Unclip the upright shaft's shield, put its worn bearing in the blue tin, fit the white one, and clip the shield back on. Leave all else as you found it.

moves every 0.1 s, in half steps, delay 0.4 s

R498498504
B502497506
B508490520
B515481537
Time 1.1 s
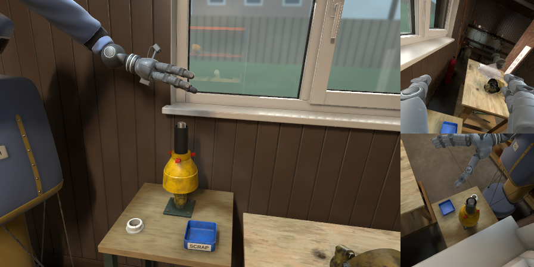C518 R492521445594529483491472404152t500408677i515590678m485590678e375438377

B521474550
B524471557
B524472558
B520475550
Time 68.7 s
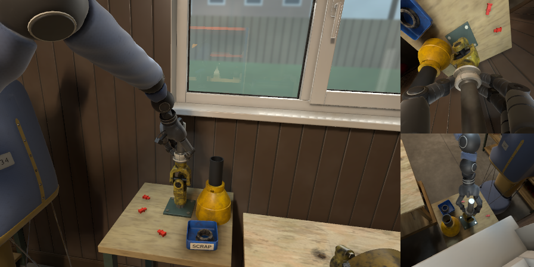C518 R485593476522587544424487564047t500465676i515535677m485534678e445481339

hold
R494526504498500504500t500523494i500480496m500480495
R494512504497500501500t500527492i500477495m500476494
R494500504496500500500
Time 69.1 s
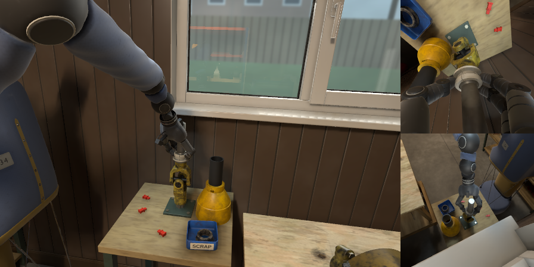C518 R486593476522587545424487564047t500466675i515535677m485535678e446482338

R494490504496500498500t500528491
R495490502
R497490503
hold
hold
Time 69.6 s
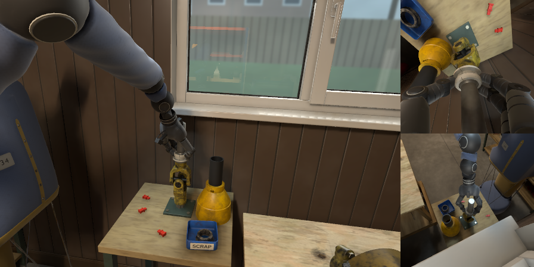C518 R485593476523587543424489564046t500466675i515535677m485533677e445481339

R497494503t500515496i500489497m500489497e498494504
R497498501t500501500i500499500m500500501
Rt500499500i500502500m500502500
Rt500498500i500503500m500503500
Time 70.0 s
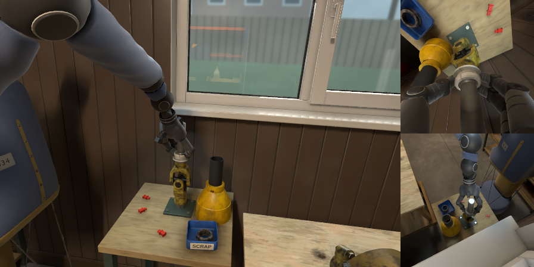C518 R485593477523588543424489564046t500465676i515534678m485532678e445481340

Rt500497500i500504500m500503500
R496500498t500493500i500508500m500509500
R486500488t500488500i500510500m500512500
R475498472t500491500
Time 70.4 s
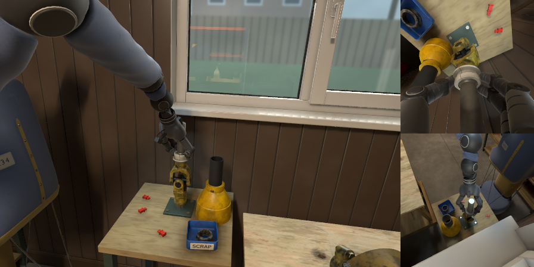C518 R485593477523587543424489564051t500462676i515536678m485535678e445480340

R466496460
R468492450t500499500e479494450
R492476441e471490439
R523458434498502499500e465490432
R555456440496504500500e475494451
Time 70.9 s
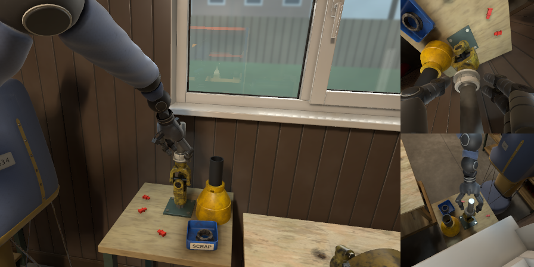C518 R482593473523587542424489564071t500452676i515546678m485545678e443479337

R579462454494506498500e485494479
R593470479493508497500e499492513
R595478500491510494500e510494539
R589492525491512494500e523496566
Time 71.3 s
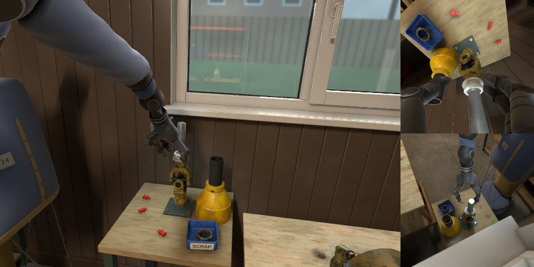C518 R481588460524587542424490564074t500451676i515547678m485547678e437477324

R576504546491512494500
R552522547494508493500
R529532535498506495500
R512522518
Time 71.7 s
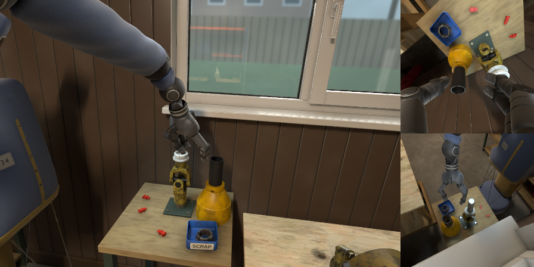C518 R501581453528589537428494569074t500451676i515547678m485547678e436475325

hold
hold
hold
R498500504498500499500
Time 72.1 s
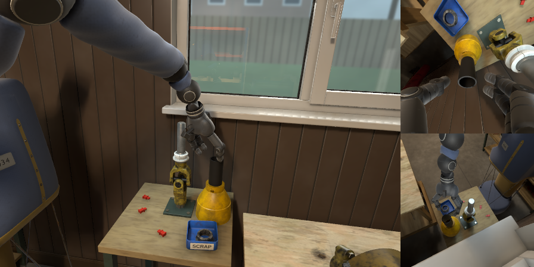C518 R514585461532589531432499573074t500451676i515547678m485547678e442477339

hold
hold
hold
R506522511
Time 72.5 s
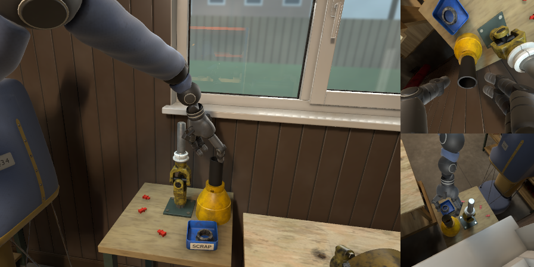C518 R514586462533589531432499574074t500451676i515547678m485547678e443477340

R515546521e528530522
R520556525t500506500i500495500m500495500e530534527
R521552524t500503500i500498500m500498500e529534525
R516548519t500509499i500493499m500493499e527534519
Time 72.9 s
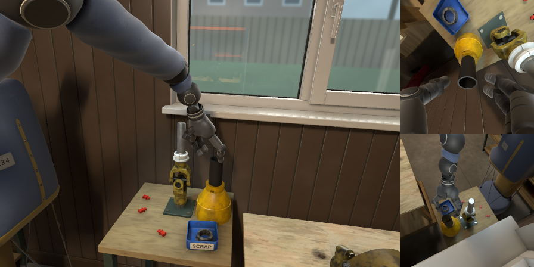C518 R514587462533589531432500574074t500451676i515547678m485547678e443477341

R513538516501500498500t500504500i500496500m500496500e522530515
R504522510t500505500i500495500m500495500
R500506504t500504501i500496501m500496501
Rt500504500i500495500m500495500
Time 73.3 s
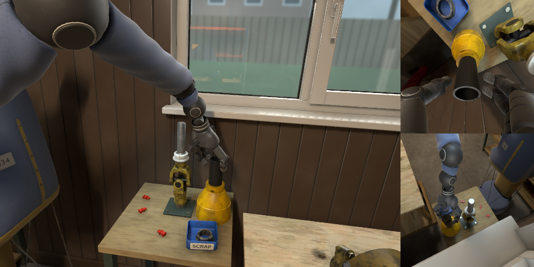C518 R519600467533589531432500574068t500455676i515544678m485545678e449484347

Rt500505500i500495500m500495500
Rt500501500i500495500m500495500
Rt500499500i500495500m500495500
Ri500501500m500495500
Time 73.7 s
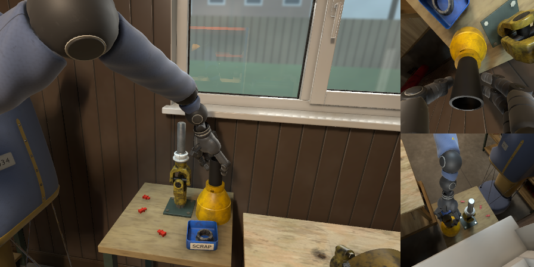C518 R521604468533589531432500574055t500461677i515539678m485539678e451487349

Ri500501500m500495500
Rt500501500i500499500m500499500
Rt500513497i500489498m500492498
Rt500525493i500480495m500483495
Rt500532489i500475492m500476492
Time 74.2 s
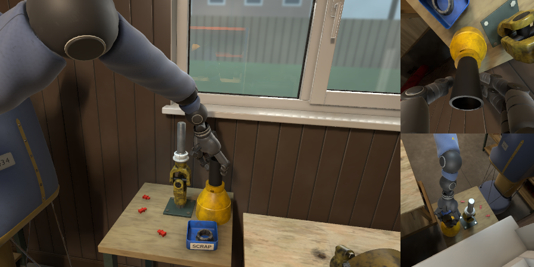C518 R521604469533589531432500574051t500461677i515535678m485532678e451487349

R499496502
R497484501t500531489i500474492m500476492
R497468503
R497452503
R499440502e484474498
